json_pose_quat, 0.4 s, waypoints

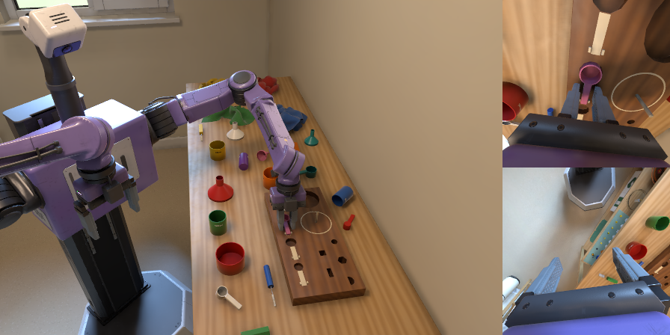R 343 -104 273, 0 0 -100, 0 100 0, 94. L 536 299 49, 11 -11 -99, 67 74 -1, 26. Base. Camera 930 -349 844, -50 61 -61, 78 63 0
{"right": {"position": [0.343, -0.104, 0.273], "rotation": [0.000, 0.000, 1.000, 0.000], "gripper": 0.094}, "left": {"position": [0.536, 0.299, 0.049], "rotation": [0.070, 0.358, 0.930, -0.032], "gripper": 0.026}, "base": [0.000, 0.000, 0.000]}

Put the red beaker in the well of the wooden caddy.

{"left": {"position": [0.528, 0.273, 0.081], "rotation": [0.062, 0.391, 0.918, -0.027], "gripper": 0.066}}
